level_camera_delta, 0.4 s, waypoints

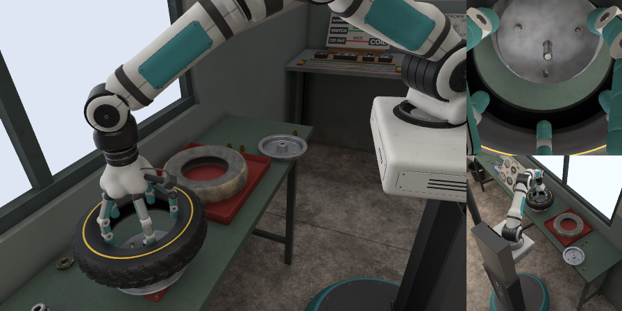R -222 451 518, 0 100 1, -98 1 -22, 122, tips 0 -70 147, 66 -22 150, 41 56 151, -40 55 150, -66 -21 150. Base. Camera 611, -3 51 86, 100 6 0

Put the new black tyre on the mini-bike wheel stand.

R498520494500499501536t500460485i552483472m533544472r468546472l449480472 B500500500
